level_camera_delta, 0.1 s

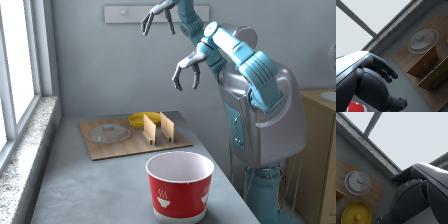R -36 145 1544, 0 100 0, -98 0 -20, 96, tips 15 -12 123, 21 106 124, 4 106 125. L 73 327 1332, 0 100 0, 96 0 28, 43, tips 15 -16 124, 24 -73 125, 6 -76 125. Base. Camera 574, 0 31 95, 100 0 0

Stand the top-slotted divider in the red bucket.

R500500500 L473537523500497500489t500493500i500504500m500505500 B500500500
